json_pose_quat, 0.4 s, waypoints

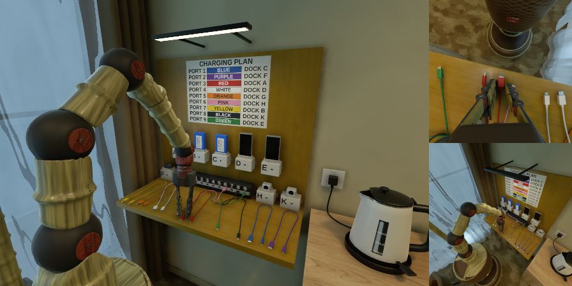R 485 10 26, -17 -5 -98, -26 97 -1, 24. Base. Camera -181 -457 552, 87 42 -26, 43 -90 0
{"arm": {"position": [0.485, 0.010, 0.026], "rotation": [0.087, 0.131, -0.988, 0.016], "gripper": 0.024}, "base": [0.000, 0.000, 0.000]}

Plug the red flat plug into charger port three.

{"arm": {"position": [0.486, 0.010, 0.019], "rotation": [0.085, 0.130, -0.988, 0.016], "gripper": 0.000}, "base": [0.000, -0.001, 0.000]}
